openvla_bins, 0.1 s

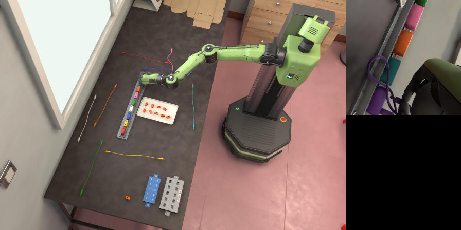R -189 -255 2045, -49 -58 65, -87 37 -32, 0, tips 18 39 106, 19 56 108, 7 45 62, -10 43 56. Base. Camera 1669, 7 -53 -84

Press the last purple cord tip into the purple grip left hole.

128 129 129 128 127 127 0 128 128 128 128 128 128 128 128 128 128 128 128 128 128 128
